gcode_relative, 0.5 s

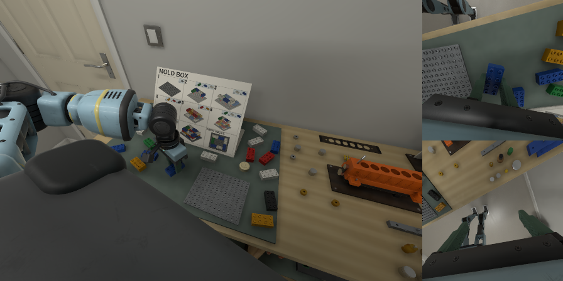R 368 -330 332, 0 0 -100, 0 -100 0, 110. L 357 347 78, -1 1 -100, 20 98 1, 30. Base. Head 33 45. Camera 128 44 565, 59 38 -71, 54 -84 0

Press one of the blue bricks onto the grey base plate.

T2 G91 G1 X-13.5 Y-90.3 Z-3.8 A0.0 B-0.4 C18.9 S0.2
